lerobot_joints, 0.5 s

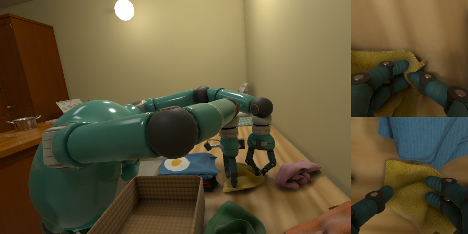R joints 123 45 -80 94 97 -86 -20, 515 -24 818, 1 0 -100, -10 99 0, 40, tips 0 -29 145, 12 28 147, -12 27 147. L joints 127 39 -93 64 -73 83 28, 617 63 797, -5 1 -100, 93 -37 -5, 0, tips 0 8 145, 12 -9 145, -12 -8 144. Torso joints 323. Base. Camera 506 -626 1156, -25 95 -18, 96 23 -12
{"right_j1.pos": 123.4, "right_j2.pos": 45.4, "right_j3.pos": -80.5, "right_j4.pos": 94.4, "right_j5.pos": 96.9, "right_j6.pos": -86.3, "right_j7.pos": -19.9, "right_grip.pos": 32, "right_thumb_x.pos": 0.0, "right_thumb_y.pos": -29.2, "right_thumb_z.pos": 145.4, "right_index_x.pos": 11.5, "right_index_y.pos": 27.8, "right_index_z.pos": 146.8, "right_middle_x.pos": -11.5, "right_middle_y.pos": 27.5, "right_middle_z.pos": 146.7, "left_j1.pos": 127.0, "left_j2.pos": 39.4, "left_j3.pos": -93.3, "left_j4.pos": 64.1, "left_j5.pos": -72.6, "left_j6.pos": 82.9, "left_j7.pos": 27.8, "left_grip.pos": 0, "left_thumb_x.pos": 0.0, "left_thumb_y.pos": 8.0, "left_thumb_z.pos": 144.5, "left_index_x.pos": 11.5, "left_index_y.pos": -8.6, "left_index_z.pos": 145.5, "left_middle_x.pos": -11.5, "left_middle_y.pos": -7.7, "left_middle_z.pos": 144.5, "t1.pos": 323.1, "forward.pos": 0.0, "left.pos": 0.0, "turn_left.pos": 0.0}

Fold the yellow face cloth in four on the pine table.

{"right_j1.pos": 123.0, "right_j2.pos": 45.2, "right_j3.pos": -80.6, "right_j4.pos": 94.3, "right_j5.pos": 96.5, "right_j6.pos": -85.9, "right_j7.pos": -19.9, "right_grip.pos": 32, "right_thumb_x.pos": 0.0, "right_thumb_y.pos": -29.5, "right_thumb_z.pos": 145.5, "right_index_x.pos": 11.5, "right_index_y.pos": 28.0, "right_index_z.pos": 147.1, "right_middle_x.pos": -11.5, "right_middle_y.pos": 29.3, "right_middle_z.pos": 146.3, "left_j1.pos": 126.7, "left_j2.pos": 39.3, "left_j3.pos": -93.4, "left_j4.pos": 63.9, "left_j5.pos": -72.7, "left_j6.pos": 82.7, "left_j7.pos": 27.6, "left_grip.pos": 0, "left_thumb_x.pos": 0.0, "left_thumb_y.pos": -20.8, "left_thumb_z.pos": 126.2, "left_index_x.pos": 11.5, "left_index_y.pos": 14.1, "left_index_z.pos": 134.0, "left_middle_x.pos": -11.5, "left_middle_y.pos": 11.4, "left_middle_z.pos": 134.7, "t1.pos": 322.8, "forward.pos": -0.2, "left.pos": 0.0, "turn_left.pos": 0.0}
